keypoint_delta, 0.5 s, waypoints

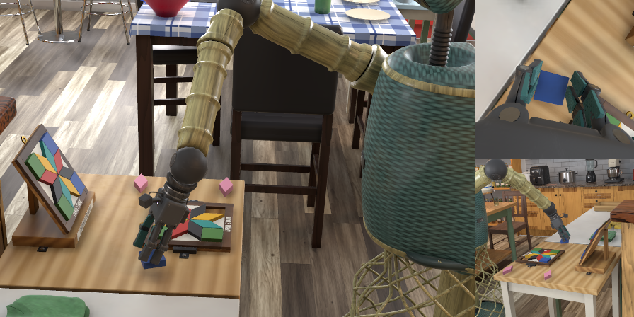R -182 950 1507, -41 90 -14, -31 0 95, 53. Camera 1021, 1 42 91, 100 -3 0

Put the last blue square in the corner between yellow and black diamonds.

R590481666480500528511499515
